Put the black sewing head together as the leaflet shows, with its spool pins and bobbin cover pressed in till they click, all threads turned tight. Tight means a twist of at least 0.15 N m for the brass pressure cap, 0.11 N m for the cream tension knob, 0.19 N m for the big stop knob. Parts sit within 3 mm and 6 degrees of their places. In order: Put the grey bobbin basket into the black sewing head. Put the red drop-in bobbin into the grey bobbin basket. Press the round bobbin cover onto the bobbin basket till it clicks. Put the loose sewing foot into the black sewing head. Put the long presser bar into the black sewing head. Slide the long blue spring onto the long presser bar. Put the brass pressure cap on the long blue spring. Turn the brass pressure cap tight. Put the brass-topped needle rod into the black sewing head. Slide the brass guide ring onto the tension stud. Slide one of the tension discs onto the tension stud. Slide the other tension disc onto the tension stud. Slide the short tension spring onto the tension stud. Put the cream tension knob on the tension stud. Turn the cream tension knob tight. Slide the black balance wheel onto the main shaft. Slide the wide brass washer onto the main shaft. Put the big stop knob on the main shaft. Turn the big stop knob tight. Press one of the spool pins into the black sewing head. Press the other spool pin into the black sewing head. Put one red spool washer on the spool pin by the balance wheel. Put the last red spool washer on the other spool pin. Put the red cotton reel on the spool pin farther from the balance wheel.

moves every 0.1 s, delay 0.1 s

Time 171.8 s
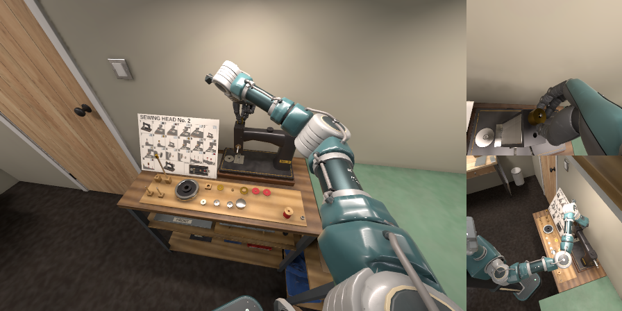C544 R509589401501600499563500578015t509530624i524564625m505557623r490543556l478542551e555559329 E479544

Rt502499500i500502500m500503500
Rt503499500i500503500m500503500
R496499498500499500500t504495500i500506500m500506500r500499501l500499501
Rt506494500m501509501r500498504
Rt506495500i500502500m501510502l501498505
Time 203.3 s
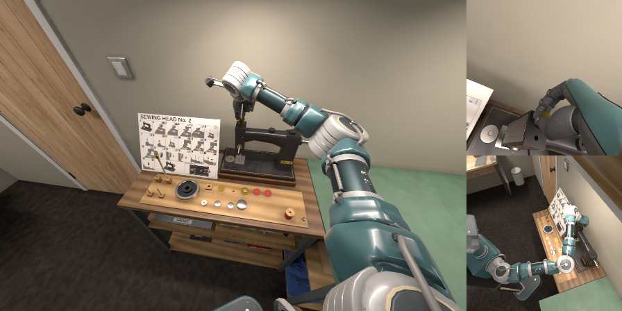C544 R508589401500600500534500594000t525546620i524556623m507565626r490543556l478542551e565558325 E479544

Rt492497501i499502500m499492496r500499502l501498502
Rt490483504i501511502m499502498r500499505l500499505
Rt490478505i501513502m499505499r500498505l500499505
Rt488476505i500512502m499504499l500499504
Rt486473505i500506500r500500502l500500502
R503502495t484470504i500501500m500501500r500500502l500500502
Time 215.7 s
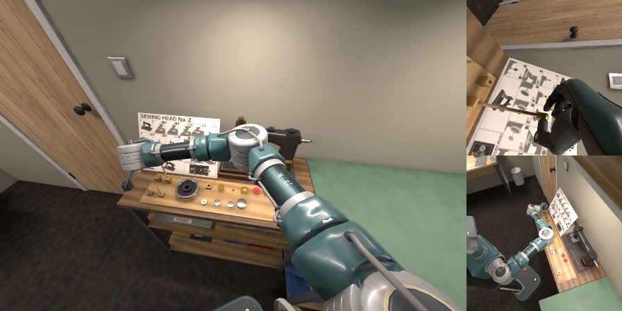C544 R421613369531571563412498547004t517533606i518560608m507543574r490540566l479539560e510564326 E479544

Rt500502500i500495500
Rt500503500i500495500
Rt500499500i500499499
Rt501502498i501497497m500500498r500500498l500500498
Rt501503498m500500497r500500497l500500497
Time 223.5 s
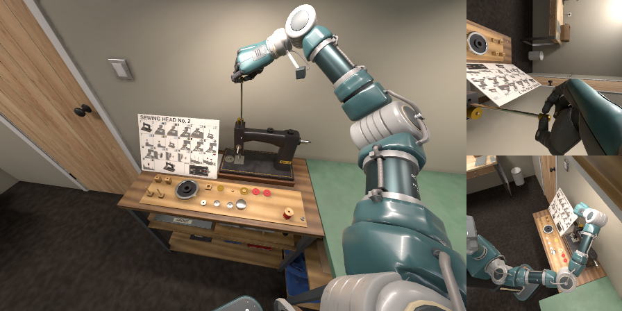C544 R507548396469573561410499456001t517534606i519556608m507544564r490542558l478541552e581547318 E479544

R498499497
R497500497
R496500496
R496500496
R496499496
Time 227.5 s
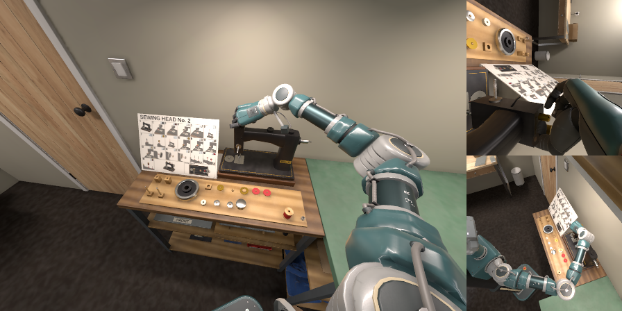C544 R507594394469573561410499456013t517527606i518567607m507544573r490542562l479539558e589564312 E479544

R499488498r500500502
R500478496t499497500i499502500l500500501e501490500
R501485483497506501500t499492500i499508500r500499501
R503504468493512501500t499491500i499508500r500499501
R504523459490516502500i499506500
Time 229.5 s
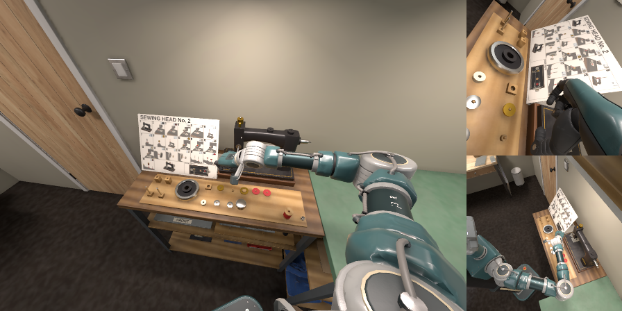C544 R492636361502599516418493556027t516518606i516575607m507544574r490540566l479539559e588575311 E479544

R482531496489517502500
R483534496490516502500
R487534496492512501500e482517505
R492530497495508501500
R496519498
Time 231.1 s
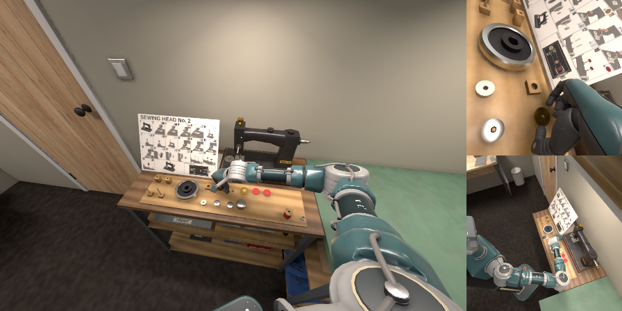C544 R485659359501600499434502575023t516520606i517572607m507544574r490540566l479539559e576588314 E479544

Ri501495500
Rt500503500i500495500
Rt500501500i500495500
Rt500500499i500499499
Rt500503499i501497498m500500497r500500497l501501498
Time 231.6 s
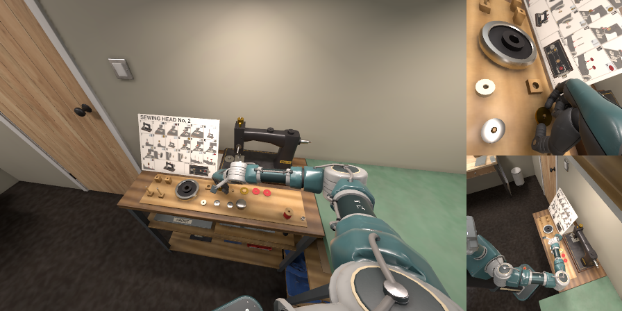C544 R485660359501600499434501575017t517523607i517566608m507544574r490540566l479539559e576588314 E479544

hold
Rt500504499i501496499m500500497r500500497l501500497
Rm500500497r500500497l500500498
Rm500500497l500500498
R499497499m500500497r500500497l500500498
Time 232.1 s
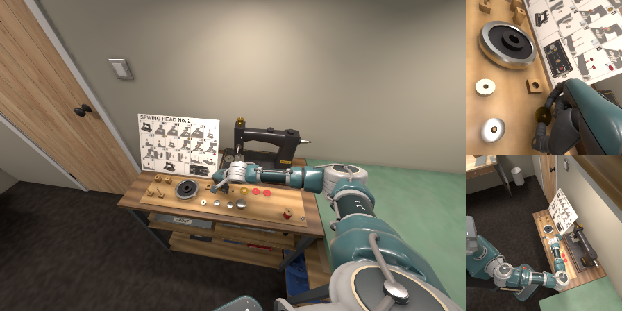C544 R485660359501600499434501575016t517525606i518567608m507544569r490540561l479539556e576588314 E479544

R499494498
R500491499i500494498m500500497r500501498l501501498
R500489499
R501483500502499500500
R502476501504498501500i501495498r500501499l500501499
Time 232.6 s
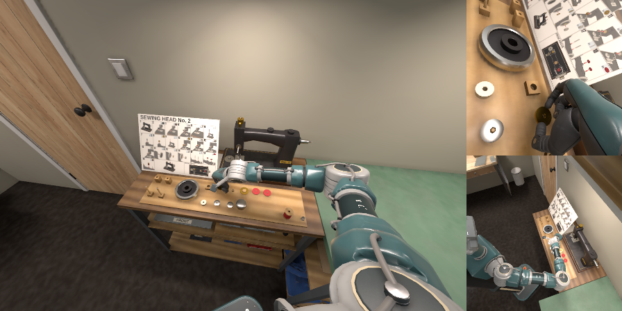C544 R485657359501600499434501575016t518525607i517567608m507544565r490541559l479540553e577586314 E479544

R505473503508495502500
R508475504511492504500
R511477507514490505500
R512478508515490506500
R511479507516490505500
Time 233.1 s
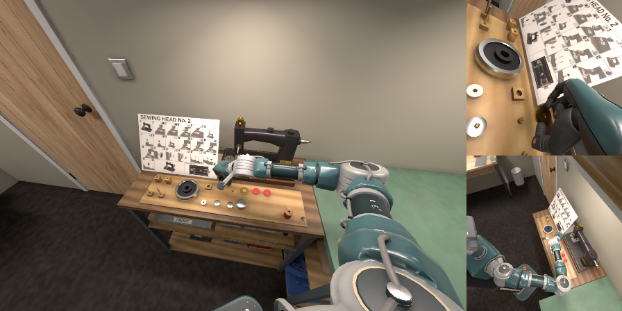C544 R489644363494598516426485566016t518525607i517567608m507544565r490542558l479541552e587581310 E479544

R511480507517490505500
R510481507518491504500
R511482506518492503500
R510483505519494502500
R510484504520496501500
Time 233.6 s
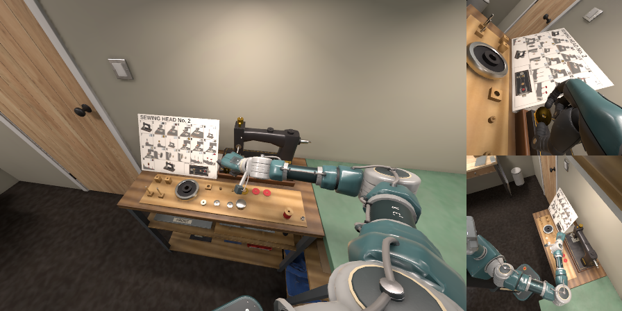C544 R494634368483588543419462545016t518525607i517567608m507544565r490542558l479541552e596580302 E479544

R509486503520498499500e510510484
R508487502520499499500e508513484
R506488501521501498500e506516484
R506491500521502497500e504520483
R505491500520503497500
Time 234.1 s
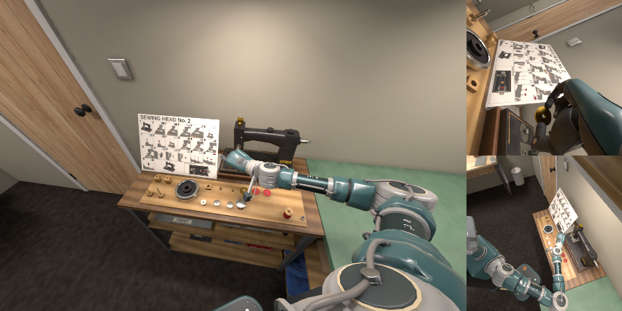C544 R499626371483568571417451527015t517525607i517566608m507544565r490542558l479541552e599587294 E479544

R505493500519505497500t499503499i501494498
R503494499519506497500
R502495498520507496500t500503500r500501499
R502496497519508495500t501500501i500501502m500499508r500498507l500498506
R502497497518509496500t501504501i500497502m499499509r500498508l500498507e491520492
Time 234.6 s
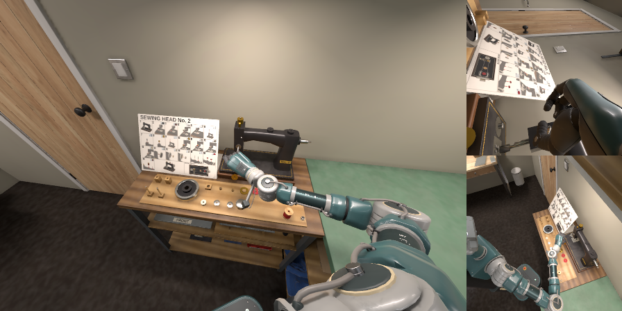C544 R501622372494541591416449518008t517529606i518561606m507544565r490542558l479541553e597599287 E479544

R501497499514507497500t500504500
R500498499508503498500t500505500i500495500m500501503
Rt500504500i500495500
Rt500503500i500495500
Rt500503500i501495500
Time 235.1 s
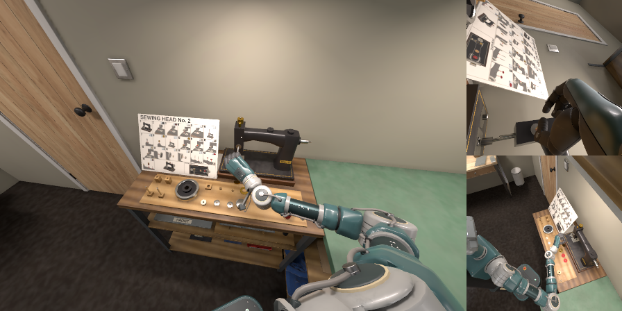C544 R502621372502526597415449516000t517534607i519555608m506544574r490540566l479539559e595603286 E479544

Rt500503500
R496502496501500502500t500495500i499510500
R490506492502500506500t500489500i498517500
R483512487502501510500t499484500i497520499
R477517483503502515500i498514499
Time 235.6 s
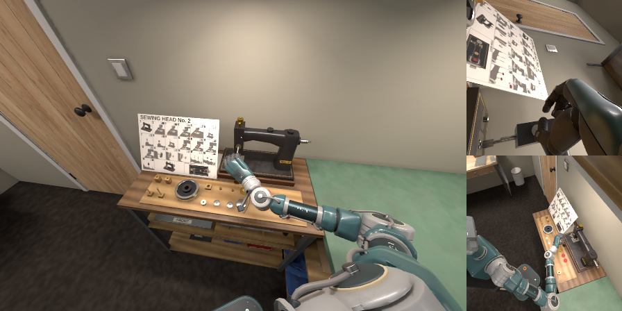C544 R500623370501525597418444515011t517529607i518565608m506544574r490540566l479539559e592608284 E479544

R476520481503504518500t499492500
R477519482502506518500
R482516485501508518500
R485514488500509518500
R488513490499511517500
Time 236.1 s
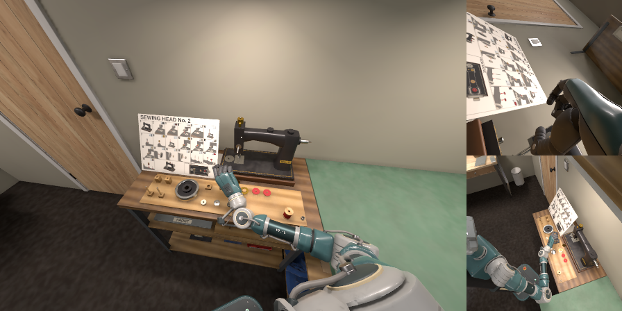C544 R490632362503522598441422520026t516518607i516576607m506544574r490540566l479539559e576625276 E479544

R491511493498512516500e468519490
R494509495498513515500
R496507496497513514500
R498506497496514514500
R500505498495515514500
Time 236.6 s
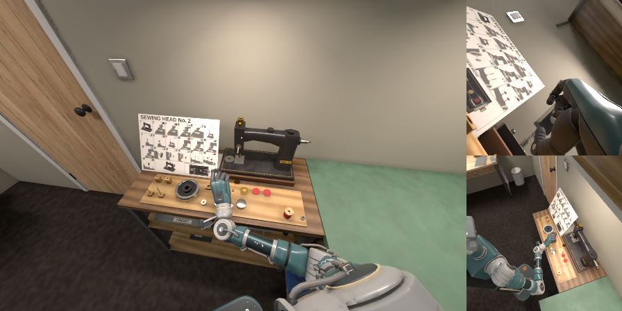C544 R487637359518528594470410533027t516518607i516576607m506544574r490540566l479539559e559634270 E479544

R501504500495515513500
R502503501495515512500
R504502502494515512500
R504502502494515513500
R505501502494515512500e475502502
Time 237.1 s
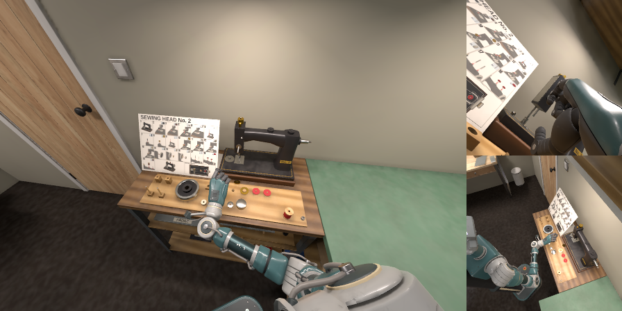C544 R489640360533543584501411545027t516518607i516576607m506544574r490540566l479539559e544638266 E479544

R505501502494515512500e479499510
R505501502494515512500e478498509
R505502502494515512500
R505501502494515512500
R506501503494515512500
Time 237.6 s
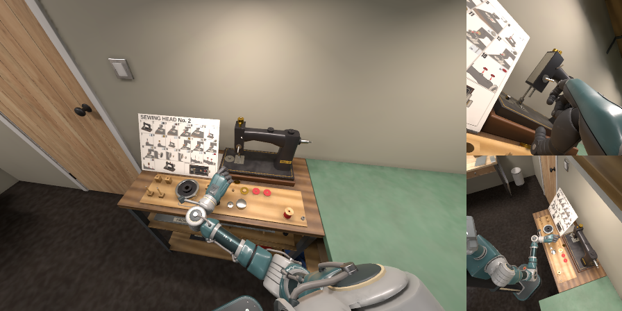C544 R493642360543559568533419550027t516518607i516576607m506544574r490540566l479539559e532637269 E479544

R506501503494515512500
R506501503494515512500e477495508
R506502502493515513500e484492516
R506501503494515513500e491490523
R507501503494515512500e492490523
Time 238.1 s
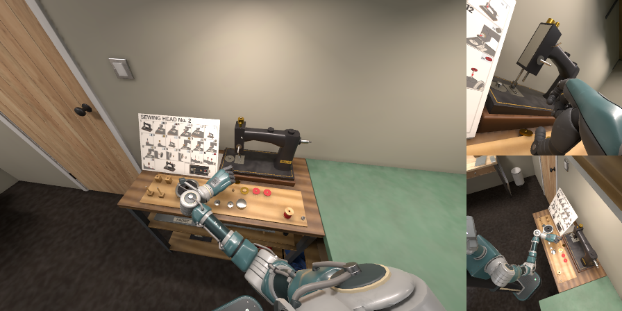C544 R496644361543576549562436545027t516518607i516576607m506544574r490540566l479539559e522634275 E479544

R507502503494515512500e492490522
R507502503494515512500e492489520
R507502503494515512500e492489519
R507501502494515513500
R507501502494515513500e482492507
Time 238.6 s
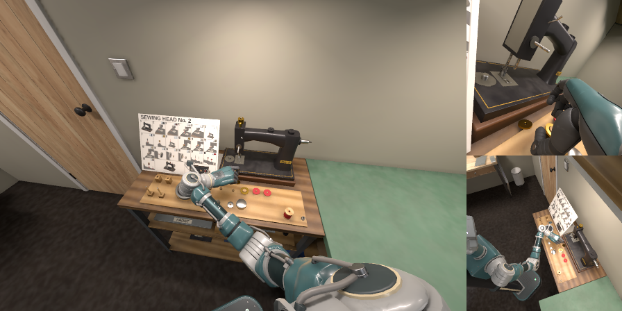C544 R499645363536588530584455531027t516518607i516576607m506544574r490540566l479539559e518629284 E479544

R507501503494515513500e476491502
R507503503494515512500e474490501
R507502503494514512500e475489503
R508503502494514512500e478488505
R508504502495514511500e481487507
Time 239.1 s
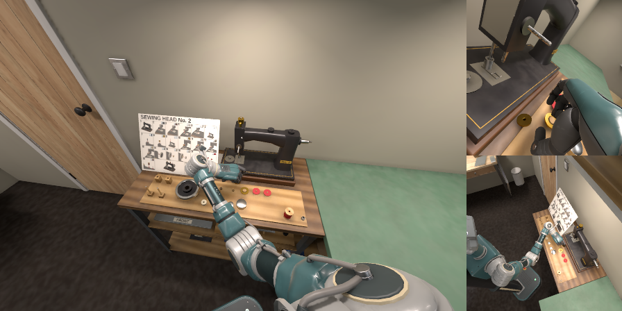C544 R503647364521597512597478510027t516518607i516576607m506544574r490540566l479539559e506624285 E479544

R507506503495514510500e484486509
R506508504496513510500e488487511
R505511505496512510500
R503515505497509508500
R501520507498506505500e507493514
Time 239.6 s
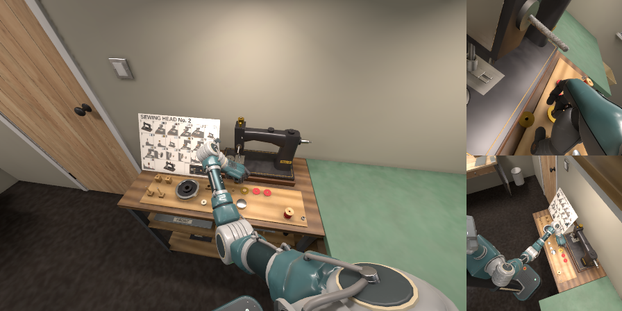C544 R505652366504600501599496488027t516518607i516576607m506544574r490540566l479539559e501618290 E479544

R499518506499503503500e509496512
hold
hold
hold
hold
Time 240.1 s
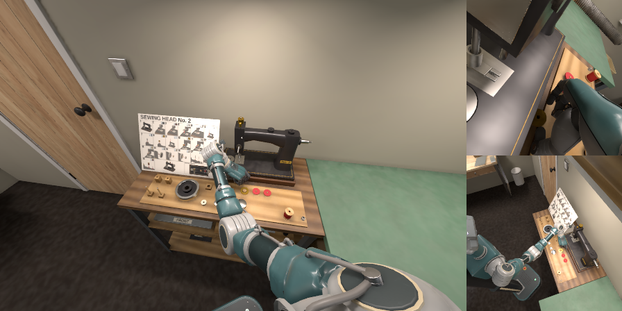C544 R505658368500600499599500484027t516518607i516576607m506544574r490540566l479539559e503617293 E479544

R500506499t500502500i500499500
R501511500t500504499i500496499m500500497r500500498l500500498e506501503
R501513499t500501500i500499500m499500500r500500501l501500500e509502504
R501510499m500500501r500500501l500500501e508501504
Rl500500501
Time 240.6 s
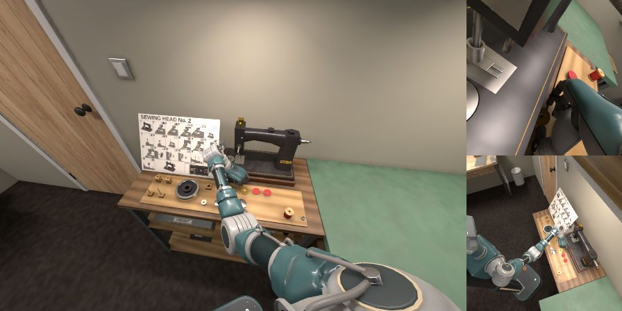C544 R506662368500600499599500484023t516521606i516574607m506544573r490540565l479539559e506618293 E479544

Rt500499500
hold
hold
Rt501504500i501495500
R500500499
Ri500495500e504500504
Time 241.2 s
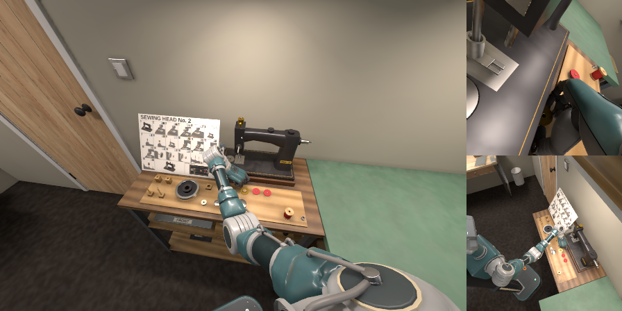C544 R506663368500600499599500484020t517522606i517571607m506544575r490540566l478539559e506618293 E479544

Ri500495500
R500499499t500502500i500495500
Rt500503500i501495500
Rt500499500i500499500
Rt500502499i500498499m500500498r500500499l500500499
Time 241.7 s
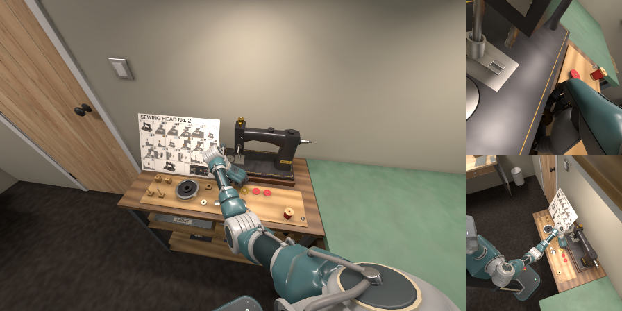C544 R506663368500600499599500484016t517524607i517566608m506544575r490540566l478539559e507619294 E479544

Rt500503498i500497498m500500497r500500497l501500497
Rt500505499i500496499m500500497
Ri501495499m500500497r500500497l501501497
Rm500500497r500500497
Rm500500497r500500497l500500498
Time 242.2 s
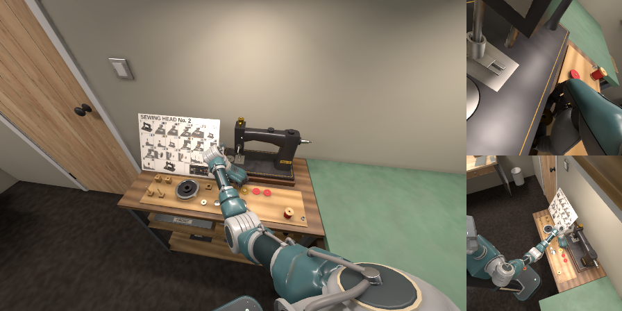C544 R506663368500600499599500484015t517525607i517566608m507544570r490540562l479540556e507619294 E479544

Rm500500497r500500497l500500498
hold
Rm500500497r499501498l500501498
hold
hold
R500497499m500501499r500501499
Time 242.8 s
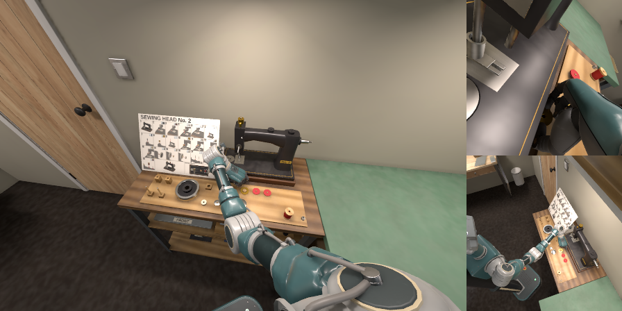C544 R506663368500600499599500484015t517525607i518566608m507544565r490541558l478541553e507619294 E479544

R500494498e504500503
R499491498e502499503
R499490498t500502498i500496498m500500501r500501500e496498500
R498485496t500501498i500497498m500499502r500500501l500500501e485496495
R498481493t500501499m500499502r500500502e480496492
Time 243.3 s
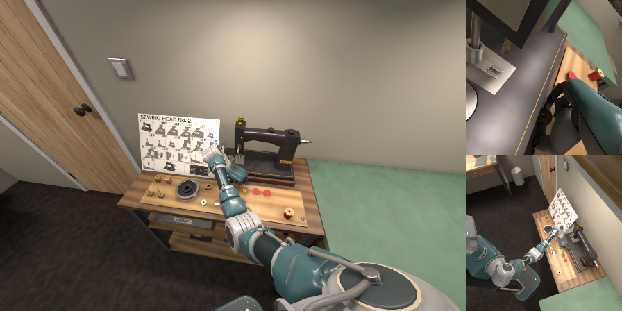C544 R505659368500600499599500484015t517525607i517566608m507545565r490542558l479541552e506618293 E479544

R498478491m500499502l500500502e478495490
R499479491m500500501e481495492
R499486494500500499500t500502499i501496499e488496495
Rt500503498i501495498m500500499r500500499l501500499e495498499
Rt500504498
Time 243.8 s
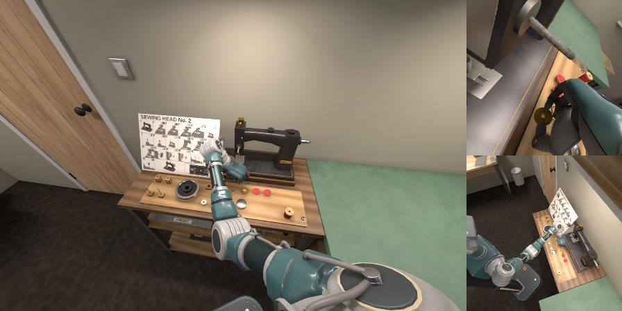C544 R505651365500600499599500484015t517525607i517566608m507544567r490542560l478541554e498617289 E479544

R500500499i501494498m500501498r500501498
Rl500500499
hold
hold
R500500499
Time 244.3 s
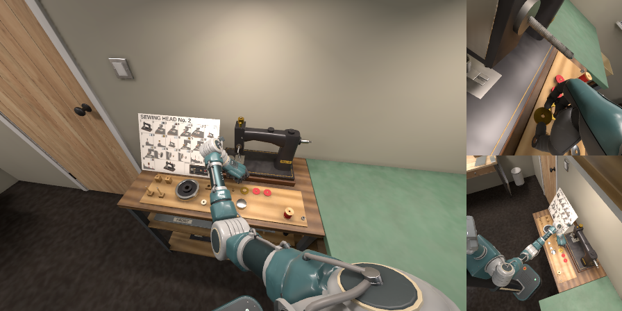C544 R505651365501600499599499484015t518526607i518566608m506545565r490542558l478541553e498617289 E479544

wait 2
R500499498
hold
R502499498501498500500
R506500498502494501500e512510495
R511501497505489502500e524519490
R516501495507485503500e535526486
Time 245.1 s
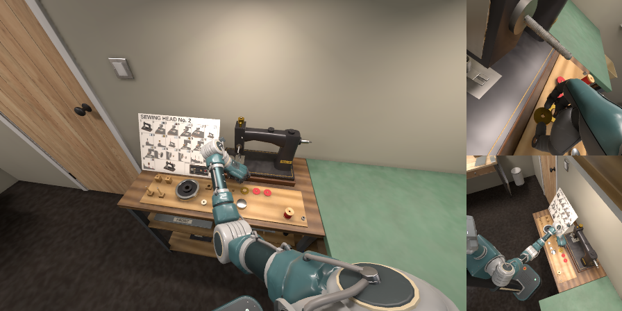C544 R508651364499600502600501492015t518526607i518566608m507545565r490542558l478541553e503621287 E479544

R517502494508482503500e542527483
R517502494508481503500e548525484
R516502494507481503500e546520484
R516501494506481503500
R515501493506481503500
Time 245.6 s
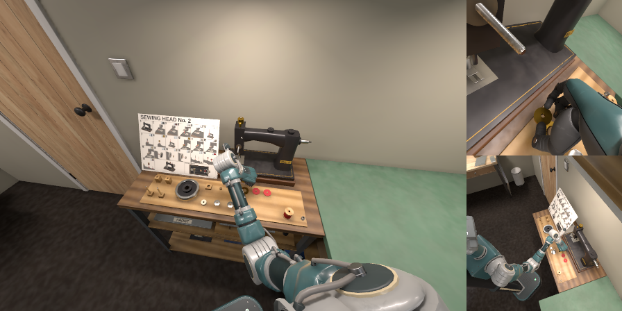C544 R516653362491599513597506525015t518526607i518566608m506545565r490542558l478541553e524633278 E479544

R514501492506481502500
R513501492506480502500e538510480
R513500493505480501500e551505486
R512500492505480501500e553501488
R510500491504480500500e545499485
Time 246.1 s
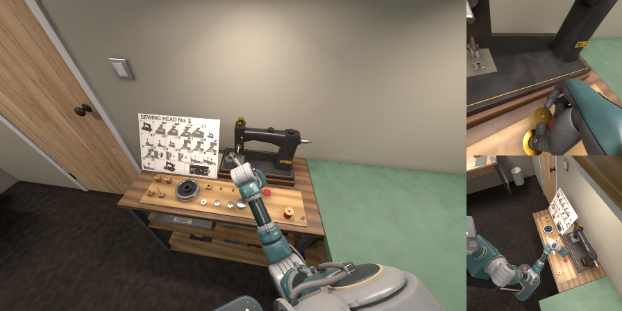C544 R523653359482597517582505557015t518526607i518566608m506545565r490542558l478541553e545637268 E479544

R508500490503480500500
R507499491503480499500
R507499490502480499500
R506499490502480498500
R504499489502480497500
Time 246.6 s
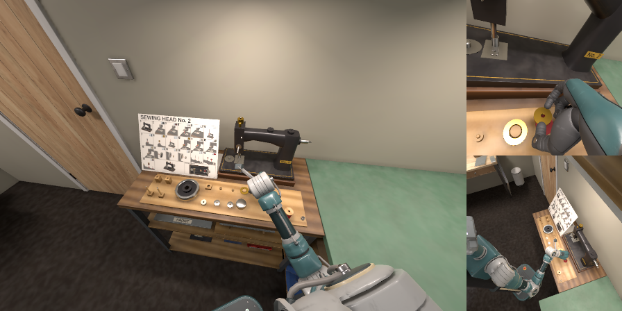C544 R526653355478597514556501583015t518526607i518566608m506545565r490542558l478541553e562635260 E479544

R503498489502480496500
R502498489501480496500
R501497489500480496500e532486497
R499498488500480495500e531485500
R498498487500480494500e528484501
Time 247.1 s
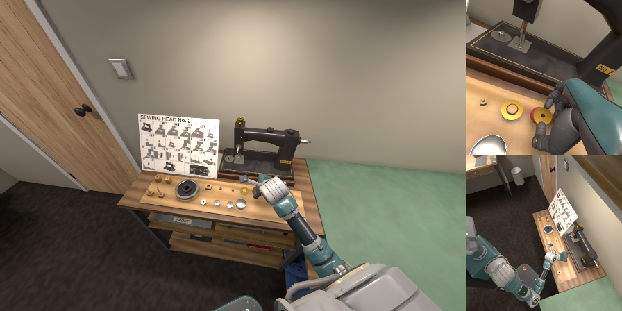C544 R527652350481598507524497597015t518526607i518566608m506545565r490542558l478541553e577629257 E479544

R497497487499480494500
R497496487499480494500
R497497487500481494500
R497498487500481494500
R497499487500482494500
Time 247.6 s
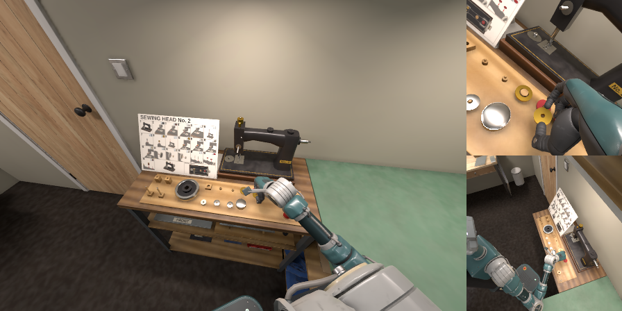C544 R526651343490600501489498599015t518526607i518566608m506545565r490542558l478541553e589621259 E479544

R497500488499482494500
R497502489499483494500
R498505490500484495500
R498510491500487496500
R498517493500491497500
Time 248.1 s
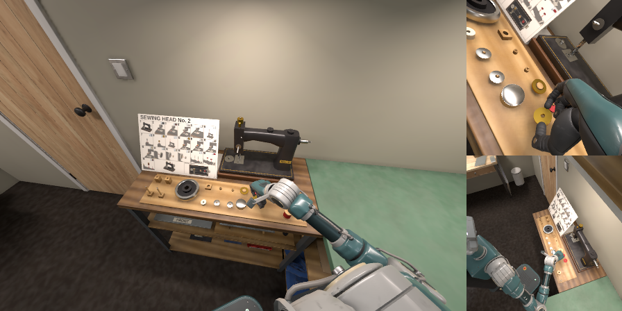C544 R525654338500600499460501592015t518526607i518566608m507545565r490542558l478541553e596614261 E479544

R499516496500495499500
R499509497500498500500
hold
hold
hold
hold
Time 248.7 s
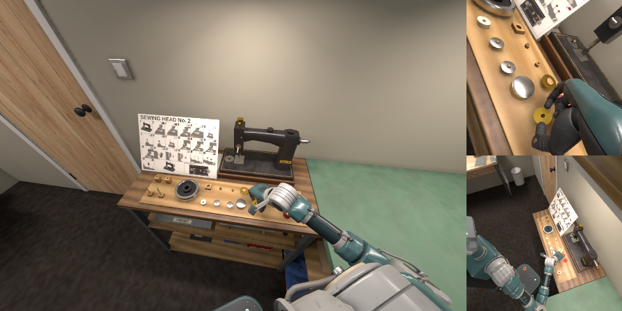C544 R525658337501600499456501590015t518526607i518566608m507545565r490542558l478541553e596614260 E479544

hold
R499499500
hold
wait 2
R499502499
R500504499
